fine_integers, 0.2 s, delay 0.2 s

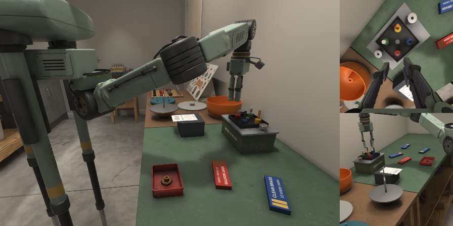R 774 55 198, 0 0 -100, -71 -71 0, 35. Base. Camera 431 -610 382, 9 93 -35, 99 -10 -2
77376,5514,19770,-28979,12018,-16,3528,0,0,0

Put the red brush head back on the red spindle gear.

72461,12454,22208,-28995,12000,-43,6981,-4,0,0
